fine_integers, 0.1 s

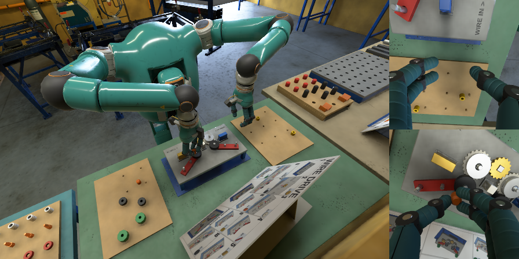R 457 -60 130, -1 2 -100, -52 85 2, 5, tips 0 -12 146, 12 11 147, -12 10 147. L 405 182 122, 0 0 -100, -100 -3 0, 44, tips 0 31 146, 12 -30 147, -12 -30 147. Base. Camera 809 -193 650, -62 26 -74, 46 89 -7
45689,-5968,12993,8528,-30223,-264,497,0,-1153,14557,1151,1075,14680,-1152,1034,14670,40456,18195,12223,22551,-21866,-27,4378,0,3091,14556,1151,-2972,14681,-1151,-3024,14682,0,0,0

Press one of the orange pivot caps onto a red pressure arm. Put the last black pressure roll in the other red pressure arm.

46011,-581,13030,7885,-30433,-419,0,0,-303,14224,1151,400,14398,-1152,238,14361,39249,22944,10747,25517,-18304,-76,4381,0,3067,14553,1151,-2930,14674,-1152,-3003,14677,3,3,1
